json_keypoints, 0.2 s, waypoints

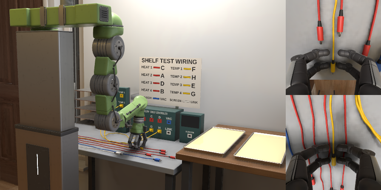R 358 -195 800, -7 1 -100, 100 -1 -7, 16, tips 19 -16 130, 18 15 130, -18 15 130, -18 -15 130. L 366 440 797, 0 0 -100, -100 2 0, 17, tips 18 17 130, 18 -16 130, -18 -17 130, -18 17 130. Base. Camera -1123 -1035 1351, 87 47 -14, 48 -88 1
{"right": {"points": [366.3, -195.7, 919.2, 340.2, -194.5, 800.8, 375.7, -195.0, 798.3], "thumb": [18.5, -16.5, 130.2], "index": [18.4, 15.1, 129.8], "middle": [-18.4, 14.9, 129.5], "ring": [-18.4, -14.9, 129.6]}, "left": {"points": [366.6, 439.8, 916.6, 347.7, 440.0, 796.6, 385.1, 439.4, 796.6], "thumb": [18.4, 17.1, 129.7], "index": [18.4, -16.3, 129.8], "middle": [-18.4, -16.9, 129.7], "ring": [-18.4, 16.6, 129.7]}, "base": [0.0, 0.0, 0.000]}

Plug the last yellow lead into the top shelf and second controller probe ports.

{"right": {"points": [365.7, -195.1, 919.5, 344.5, -194.2, 800.6, 371.4, -194.5, 798.9], "thumb": [18.5, -10.4, 130.5], "index": [18.4, 11.7, 130.8], "middle": [-18.4, 11.7, 130.5], "ring": [-18.4, -12.7, 130.9]}, "left": {"points": [366.6, 439.5, 916.3, 352.0, 439.7, 796.3, 381.0, 439.3, 796.2], "thumb": [18.4, 11.7, 130.9], "index": [18.4, -13.7, 130.9], "middle": [-18.4, -14.3, 130.8], "ring": [-18.4, 14.0, 130.9]}, "base": [0.4, 0.1, 0.000]}
